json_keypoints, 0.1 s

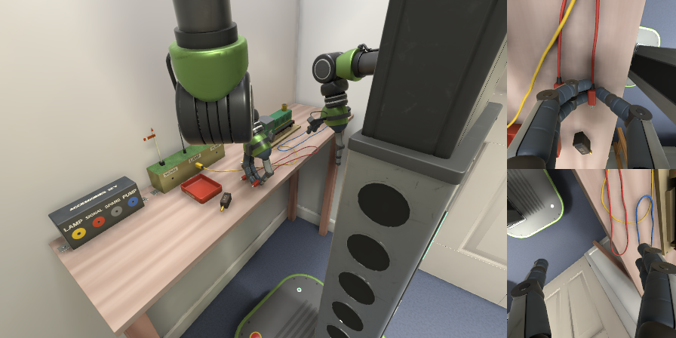R 177 -243 84, 28 -17 -94, 89 -32 32, 126, tips 0 -75 146, 12 74 147, -12 74 147. L 269 -29 16, 0 3 -100, -100 -8 0, 6, tips 0 14 144, 12 -9 146, -12 -10 147. Base. Camera -183 396 464, 62 -56 -55, -69 -72 -5
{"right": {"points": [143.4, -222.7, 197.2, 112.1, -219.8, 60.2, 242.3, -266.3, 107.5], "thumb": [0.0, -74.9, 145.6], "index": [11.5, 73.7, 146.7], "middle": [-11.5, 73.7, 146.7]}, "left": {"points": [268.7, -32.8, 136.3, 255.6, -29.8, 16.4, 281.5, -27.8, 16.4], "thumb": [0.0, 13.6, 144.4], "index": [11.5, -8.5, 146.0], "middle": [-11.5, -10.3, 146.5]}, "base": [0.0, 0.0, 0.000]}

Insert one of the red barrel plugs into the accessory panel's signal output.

{"right": {"points": [143.2, -222.6, 197.1, 112.1, -219.8, 60.2, 242.2, -266.3, 107.5], "index": [11.5, 73.6, 146.7], "middle": [-11.5, 73.6, 146.7]}, "left": {"points": [267.1, -30.0, 141.6, 258.4, -28.9, 21.5, 278.4, -27.3, 21.8], "thumb": [0.0, 1.9, 139.5], "index": [11.5, 0.2, 142.6], "middle": [-11.5, -0.4, 142.6]}}
